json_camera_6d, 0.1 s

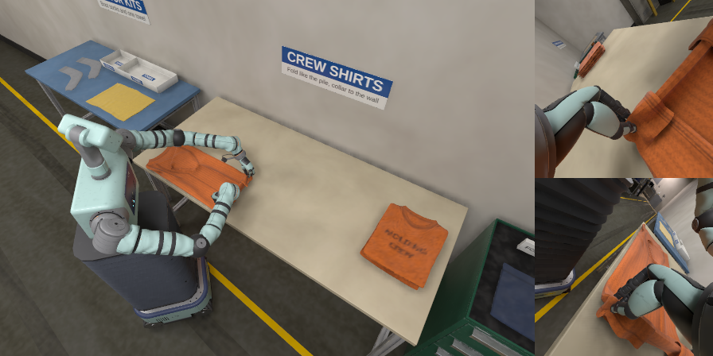R -239 137 1536, 6 65 76, -76 -47 46, 3, tips 11 24 105, 18 39 104, 2 40 106. L -99 -14 1655, 6 65 76, -81 -41 42, 1, tips 12 -27 105, 18 -41 105, 3 -40 106. Base. Camera 1317, -3 -64 -77
{"right": {"position": [-0.239, 0.137, 1.536], "rotation": [-0.652, 0.600, -0.463, -0.756, -0.468, 0.458], "gripper": 0.003, "thumb": [0.011, 0.024, 0.105], "index": [0.018, 0.039, 0.104], "middle": [0.002, 0.040, 0.106]}, "left": {"position": [-0.099, -0.014, 1.655], "rotation": [-0.582, 0.642, -0.499, -0.811, -0.412, 0.415], "gripper": 0.001, "thumb": [0.012, -0.027, 0.105], "index": [0.018, -0.041, 0.105], "middle": [0.003, -0.040, 0.106]}, "base": [0.000, 0.000, 0.000]}

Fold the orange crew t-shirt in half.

{"right": {"position": [-0.250, 0.118, 1.524], "rotation": [-0.653, 0.596, -0.467, -0.755, -0.456, 0.472], "gripper": 0.000, "thumb": [0.017, 0.059, 0.090], "index": [0.015, 0.019, 0.092], "middle": [0.005, 0.029, 0.099]}, "left": {"position": [-0.109, -0.032, 1.643], "rotation": [-0.582, 0.637, -0.505, -0.810, -0.400, 0.429], "gripper": 0.000, "thumb": [0.016, -0.061, 0.088], "index": [0.015, -0.021, 0.094], "middle": [0.005, -0.029, 0.099]}, "base": [0.000, 0.000, 0.000]}
